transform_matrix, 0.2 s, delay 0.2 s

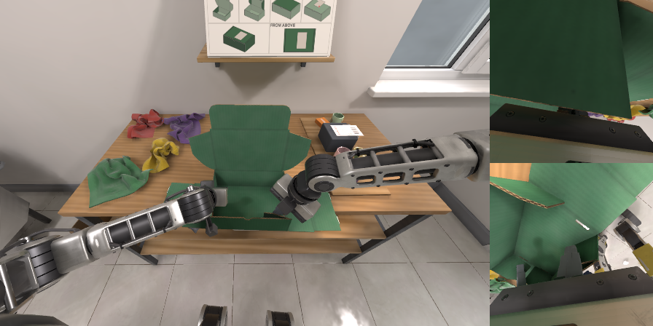R 362 -75 65, 7 28 -96, -64 -73 -26, 0. L 434 133 39, 66 4 -75, -8 100 -1, 2. Base. Head 4 47. Camera 119 6 528, 68 5 -73, 7 -100 0
right matrix: 0.766 -0.638 0.070 0.362 -0.630 -0.725 0.279 -0.075 -0.127 -0.258 -0.958 0.065; gripper: 0.000
left matrix: -0.747 -0.075 0.661 0.434 -0.061 0.997 0.045 0.133 -0.662 -0.007 -0.749 0.039; gripper: 0.002
base: 0.000 0.000 0.000
head: 0.069 0.820

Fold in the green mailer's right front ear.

right matrix: 0.819 -0.552 0.160 0.344 -0.557 -0.695 0.454 -0.151 -0.140 -0.461 -0.877 0.116
left matrix: -0.755 -0.082 0.650 0.433 -0.062 0.997 0.054 0.135 -0.653 0.000 -0.758 0.031; gripper: 0.000
head: 0.070 0.818
